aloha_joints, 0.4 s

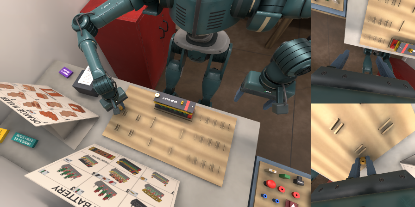R joints 71 51 -86 97 -103 81 -13, 468 -258 25, 0 0 -100, 86 -51 0, 18. L joints 132 62 -124 126 -72 83 56, 353 256 213, 0 0 -100, -1 -100 0, 80. Torso joints 397. Base. Camera 663 97 701, -37 -26 -89, -38 92 -11
[2.311, 1.089, -2.166, 2.202, -1.265, 1.452, 0.984, 0.73, 1.241, 0.893, -1.500, 1.691, -1.800, 1.409, -0.233, 0.16, 0.397, 0.000, 0.000, 0.000]

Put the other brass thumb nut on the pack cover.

[2.311, 1.089, -2.166, 2.202, -1.265, 1.452, 0.984, 0.73, 1.321, 0.851, -1.479, 1.780, -1.749, 1.509, -0.455, 0.00, 0.397, 0.000, 0.000, 0.000]
